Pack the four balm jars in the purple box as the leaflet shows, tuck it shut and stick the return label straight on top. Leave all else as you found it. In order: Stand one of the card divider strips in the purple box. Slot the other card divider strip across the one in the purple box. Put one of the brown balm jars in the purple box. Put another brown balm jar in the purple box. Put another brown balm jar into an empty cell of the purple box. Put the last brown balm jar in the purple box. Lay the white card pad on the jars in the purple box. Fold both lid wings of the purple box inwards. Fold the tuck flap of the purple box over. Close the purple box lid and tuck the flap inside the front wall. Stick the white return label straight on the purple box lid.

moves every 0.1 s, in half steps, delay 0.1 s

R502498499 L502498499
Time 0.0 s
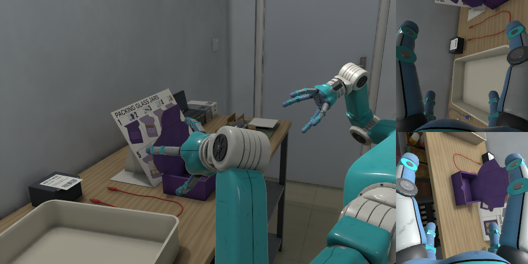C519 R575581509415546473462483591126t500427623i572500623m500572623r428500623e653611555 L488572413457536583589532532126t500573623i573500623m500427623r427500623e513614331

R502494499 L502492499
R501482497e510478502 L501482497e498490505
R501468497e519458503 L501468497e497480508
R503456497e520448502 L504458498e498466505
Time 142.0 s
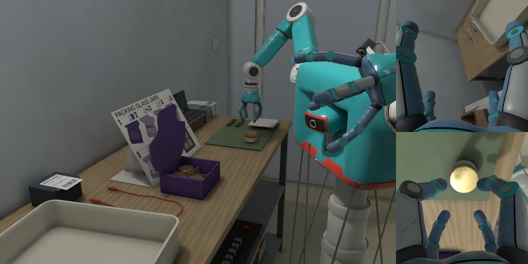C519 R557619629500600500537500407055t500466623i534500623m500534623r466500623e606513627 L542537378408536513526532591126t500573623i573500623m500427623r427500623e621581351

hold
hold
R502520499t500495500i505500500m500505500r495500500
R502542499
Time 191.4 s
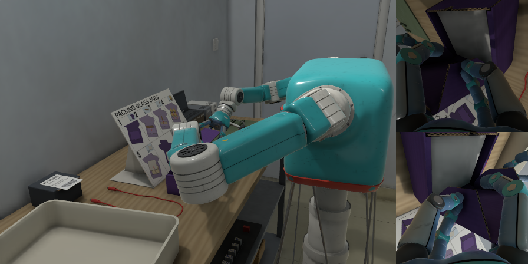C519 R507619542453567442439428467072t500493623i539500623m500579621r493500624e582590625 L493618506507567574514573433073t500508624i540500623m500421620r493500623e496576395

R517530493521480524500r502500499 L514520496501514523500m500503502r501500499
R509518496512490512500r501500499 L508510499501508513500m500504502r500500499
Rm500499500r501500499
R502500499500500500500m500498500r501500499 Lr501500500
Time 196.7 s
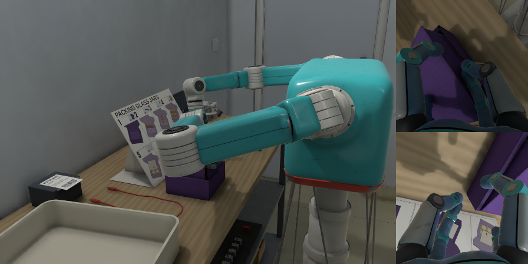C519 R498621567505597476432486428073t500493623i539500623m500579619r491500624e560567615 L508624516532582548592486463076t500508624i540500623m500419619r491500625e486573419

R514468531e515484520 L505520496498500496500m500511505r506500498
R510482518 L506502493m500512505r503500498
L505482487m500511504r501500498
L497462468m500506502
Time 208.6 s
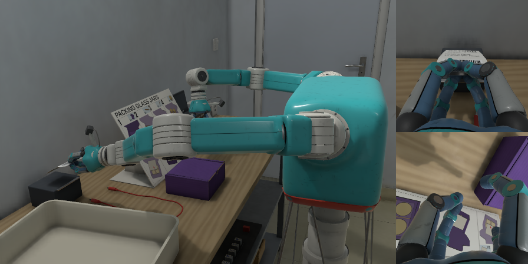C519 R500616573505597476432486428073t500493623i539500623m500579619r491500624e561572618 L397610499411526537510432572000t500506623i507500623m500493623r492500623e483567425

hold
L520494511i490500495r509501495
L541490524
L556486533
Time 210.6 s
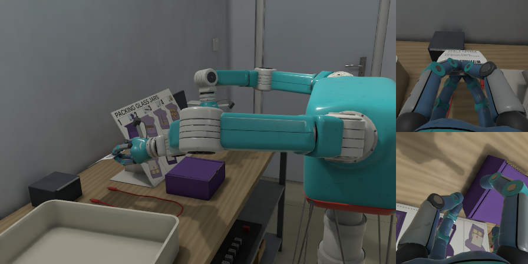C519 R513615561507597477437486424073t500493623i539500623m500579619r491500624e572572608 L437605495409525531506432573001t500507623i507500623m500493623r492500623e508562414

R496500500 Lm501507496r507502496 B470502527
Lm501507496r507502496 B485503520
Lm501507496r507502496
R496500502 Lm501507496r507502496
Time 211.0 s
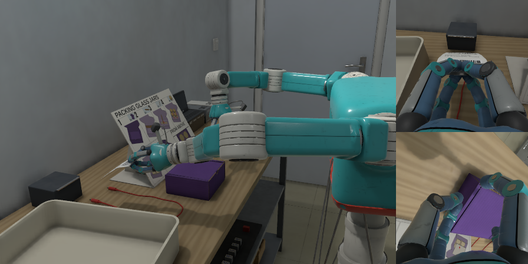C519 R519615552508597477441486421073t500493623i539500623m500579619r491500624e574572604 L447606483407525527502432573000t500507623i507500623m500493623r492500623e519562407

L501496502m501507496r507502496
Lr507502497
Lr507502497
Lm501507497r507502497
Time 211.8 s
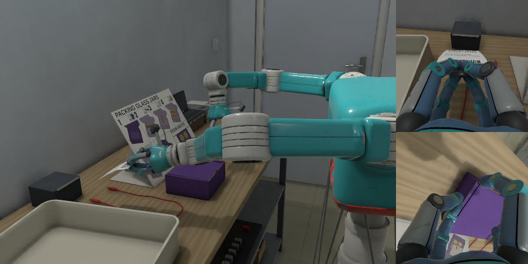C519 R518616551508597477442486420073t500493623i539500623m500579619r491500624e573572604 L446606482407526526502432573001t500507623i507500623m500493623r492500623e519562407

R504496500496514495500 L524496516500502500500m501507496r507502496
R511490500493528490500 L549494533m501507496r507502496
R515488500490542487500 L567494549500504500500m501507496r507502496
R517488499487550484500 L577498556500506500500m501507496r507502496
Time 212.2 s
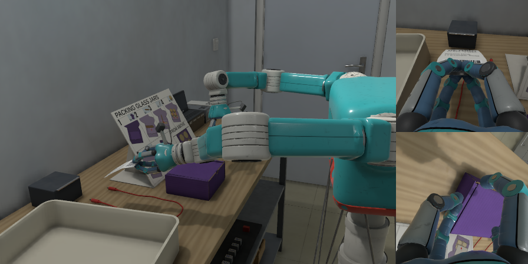C519 R520615551509596472430487430073t500493623i539500623m500579619r491500624e575573606 L453606487407526527502432573001t500507623i507500623m500493623r492500623e519562410

R518488501486554482500 L581502556500506500500m501507496r507502496
R520488500486556482500 L583504556500504500500m501507497r507502497
R520486500486556482500 L581506556500504500500m501507497r507502497
R520486500485556480500e527498527 L581506556501506502500m501507497r507503497
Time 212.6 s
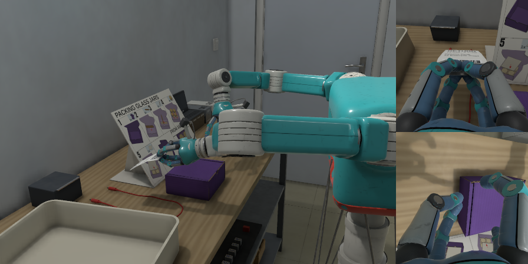C519 R523613551507591459406492466073t500493623i539500623m500579619r491500624e581575612 L471607500408526531505432573001t500507623i507500623m500493623r492500623e517563420

R519486498485556480500 L581506556501506502500m501507496r507503496
R519488498486556482500 L581508556500506500500m501507496r507503496
R519488498486554482500 L581510556500506500500m501507496r507503496
R517486499486552482500 L578514554502504499500m501507496r507503496
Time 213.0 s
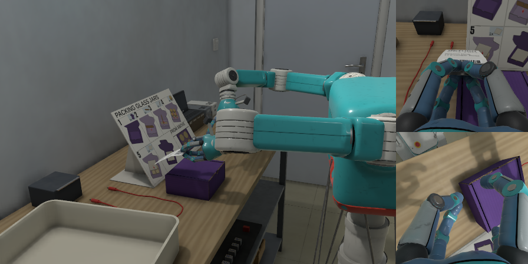C519 R527610551499585448400504509073t500493623i539500623m500579619r491500624e588574618 L488609513410525535509432572001t500507623i507500623m500493623r492500623e518567433

R515490500489542485500 L567514545502504499500m501507496r507503496
R513492499493532490500 L552512534m501507496r507503496
R508494499496518495500 L528506520500502500500m501507496r507503496
Lm501507496r507503496
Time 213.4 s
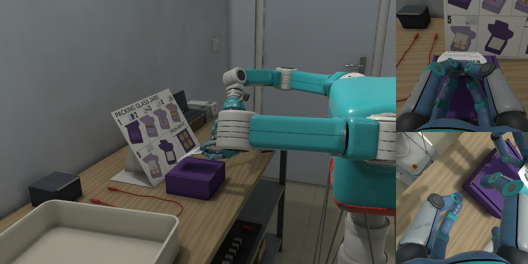C519 R529609550491582443408515537073t500493623i539500623m500579619r491500624e593574622 L501613522411525538510431572001t500507623i507500623m500493623r492500623e519571443

L502498499m501507496r507503496
R500496500500500500500 Lm501507497r507503497
Lm501507497r507503497
Lm501507497r507503497
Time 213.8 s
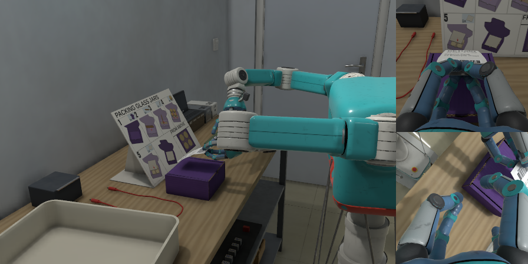C519 R529609550491582443409516537073t500493623i539500623m500579619r492500624e593574622 L502613522411526538511431572001t500507623i507500623m500493623r492500623e519571443

Lm501507496r507503496
Lm501507496r507503496
R504496498 Lm501507496r507503496
Lm501507496r507503496
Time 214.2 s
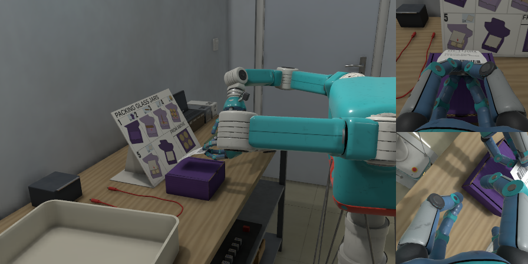C519 R529609550491582443409516537073t500493623i539500623m500579619r491500624e593574622 L501613522411526538511431572001t500507623i507500623m500493623r492500623e519571443

Lm501507496r507503496
Lm501507496r507503496
R489500496501500502500 L502504499m501507496r507503496
R465506489501500506500 L502520499499498498500m501507496r507503496
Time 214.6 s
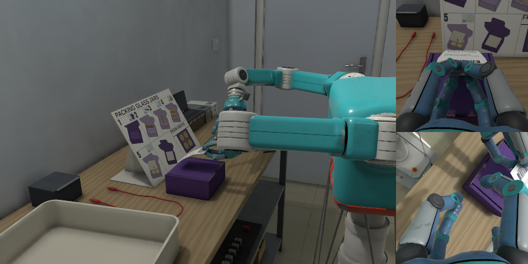C519 R529608550491582443409516537073t500493623i539500623m500579619r491500624e592574621 L501613522411526538511431572001t500507623i507500623m500493623r492500623e519571443

R442512482503500512500 L500532500498498496500m501507496r507503496
R430514478504500514500 L500536500498498496500m501507496r507503496
R425514478503500516500e455506463 L502530499498500494500m501507496r507503496
R422516477503502516500 L502520499496500491500m501507497r507503497
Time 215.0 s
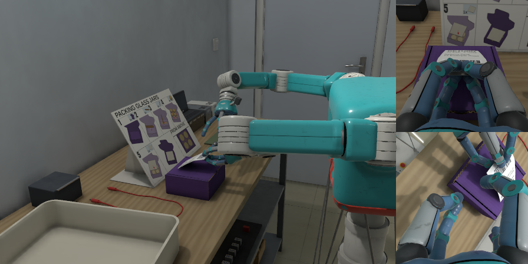C519 R516612546484582444407507537073t500493623i539500623m500579619r492500624e583576614 L501620522411528536508432573001t500507623i507500623m500493623r492500623e520576444

R424516476503502516500 L500512500494500485500m501507497r507503497
R424516476503502518500 L500508500490500478500m501507497r507503497
R425516478503502518500 L500504500489500474500m501507497r507504496
R427518477503500516500 L500502500490500478500m501507496r507504496
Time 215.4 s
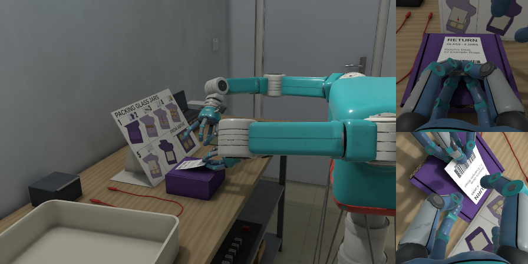C519 R498616541473580446408495538073t500493623i539500623m500579619r492500624e574579604 L501624522416542534499435576001t500507623i507500623m500493623r492500623e519574443

R437522475504500514500 L502502499494500485500m501507496r507504496
R457528471 L502500499m501507496r507504496
R477532471500502504500 Li490499495m502507496r507504496
R488534472 Lm502507496r507504496
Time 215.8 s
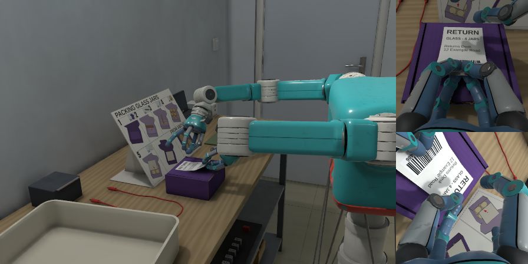C519 R485622536467579448408487538073t500493623i539500623m500579619r492500624e568583594 L501625522420551532493439579001t500507623i507500623m500493623r492500623e519573442

R494530476 Lm502507496r507504496
R498522486 Lm501507496r507504496
R504518494 Lm501507496r507504496
R504516498 Lm501507496r507504496
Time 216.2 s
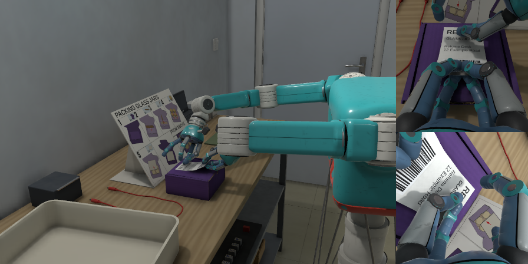C519 R484629532466578448409486538073t500493623i539500623m500579619r492500623e567586591 L501625522420551532493439579001t500507623i507500623m500493623r492500623e519573442

R504518498 Li492500495m501507496r507504496
R503522497r500500501 Lm501507496r507504496
R503524497r498500503e498506496 Lm501508496r508504496
Rr498500503 Li491500495m501508496r508504496
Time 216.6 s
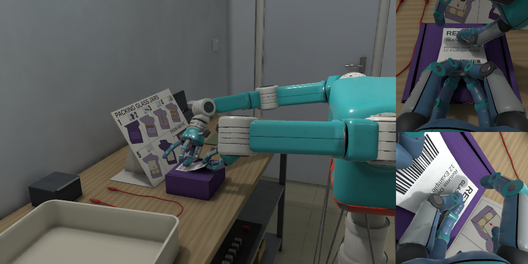C519 R484630532465578447409486539073t500493623i539500623m500579619r495500622e567586591 L501625522420551532493439579001t500507623i507500623m500493623r492500623e519573442

Rt500501500r496500503 Lt500493496i490500494m501509495r509504495
Rt500502500r494500504 Lt500492496i488500493m501511494r510504494
Rr491500504 Lm501511494r510504494
Rr489500504 Lt500496498i494500497m501506497r506502497
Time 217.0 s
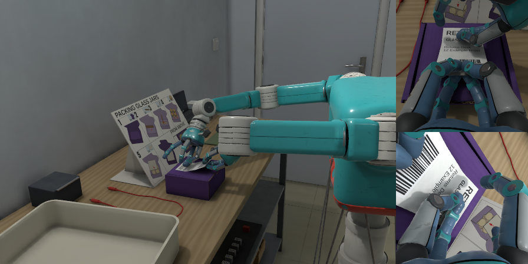C519 R484630532465577447409486539073t500493623i539500623m500579619r496500623e567586592 L501625522420551532493439579000t500507623i507500623m500493623r493500623e519573442

Rr487500504 Lt500500499i499500500m500501500r501500500
Lt500502500i501500500m500498500r498500500
Lt500503500i503500500m500497500r497500500
Lt500503500i504500500m500496500r496500500
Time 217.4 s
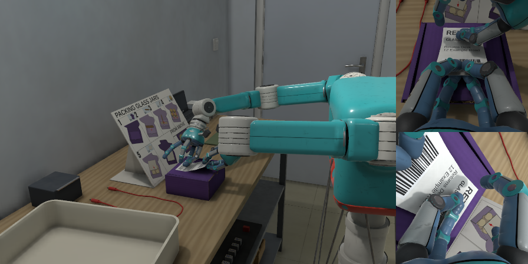C519 R484630531465577447409486539073t500493623i539500623m500579619r495500622e567586591 L501625522420551532493439579004t500508623i508500623m500491624r492500623e519573442

Lt500504500i505500500m500495500r494500500
Lt500504500r494500500
Lm500498500r493500501
Lr494500501
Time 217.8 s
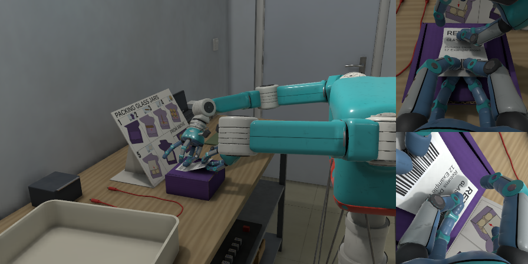C519 R484630531465578447409486539073t500493623i539500623m500579619r495500622e567586591 L501625522420551532493439579013t500513623i513500623m500487623r489500622e519573442

Lr494500501
Lr494500501
hold
hold
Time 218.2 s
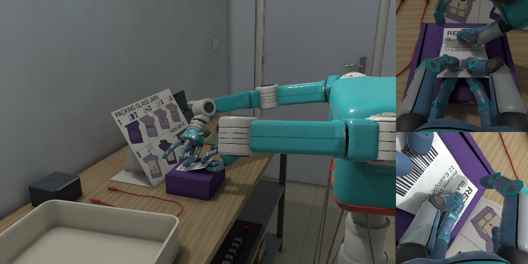C519 R484630531465578447409486538073t500493623i539500623m500579619r495500622e567586591 L501625522420551532493439579014t500514623i514500623m500486623r486500622e519573442

L508498499496500491500r496500502
L515498495495502483500
L519498494494502481500r501500501
L525498492493500483500m500503497r503500499
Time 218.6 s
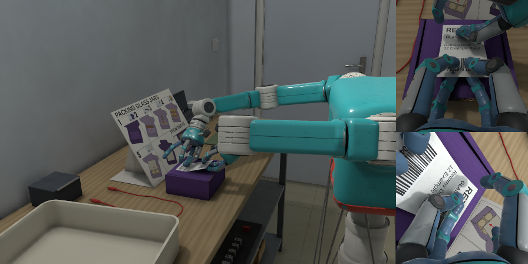C519 R484630531466577447409486538073t500493623i539500623m500579619r495500622e567586591 L503625522425558531489442580015t500514623i514500623m500485624r482500624e519572441

L524496490494498487500m500501499r504500499
L529494485495500489500
L530484474497500493500
L528476464498500496500
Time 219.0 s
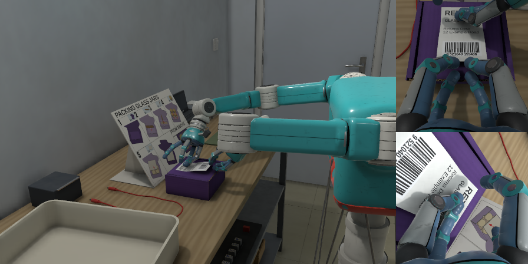C519 R484630531465577447409486538073t500493623i539500623m500579619r495500622e567586591 L510624519430566529483446583014t500514623i514500623m500487623r486500623e519570439

L524464455
L523454447
L520450441
L520452441501500502500
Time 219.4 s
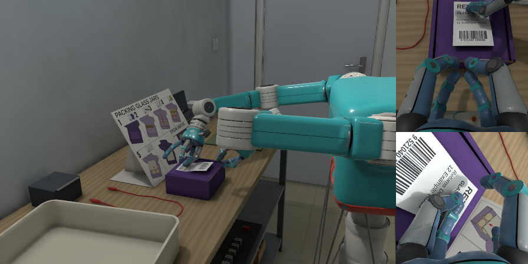C519 R484630531465577447409486538073t500493623i539500623m500579619r495500622e567586591 L516616508431566529483446583014t500514623i514500623m500487623r486500623e518563431

L518458451
L513468464
L505482481
L499494494
